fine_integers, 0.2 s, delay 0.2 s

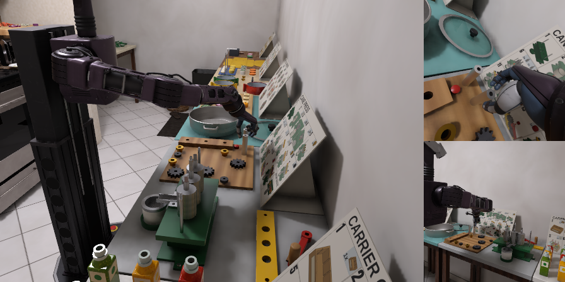R 614 95 921, 0 0 -100, 86 51 0, 35, tips 13 15 104, 20 63 105, 5 64 105, -8 33 56, -18 33 50. Base. Camera 628 -997 1408, -12 89 -43, 99 15 2
61412,9518,92146,-15563,-27286,48,3547,1298,1534,10426,2012,6328,10524,518,6355,10529,-841,3349,5554,-1802,3282,4987,0,0,0

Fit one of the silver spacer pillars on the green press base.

61363,9581,90493,-15566,-27294,42,2820,1298,2134,10426,2012,5728,10524,518,5755,10528,-843,3350,5562,-1783,3283,4994,-1,2,2
